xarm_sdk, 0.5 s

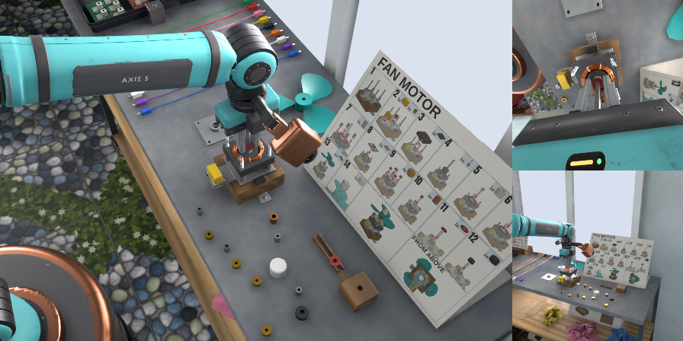R 675 121 114, 0 0 -100, 96 28 0, 21. Camera 542 -517 926, 13 57 -81, 97 -23 0
arm.set_servo_cartesian([675.3, 121.0, 113.9, -179.9, 0.1, 106.1])
arm.set_gripper_position(161)

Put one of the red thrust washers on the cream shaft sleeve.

arm.set_servo_cartesian([675.0, 120.5, 112.4, -179.9, 0.2, 106.1])
arm.set_gripper_position(277)
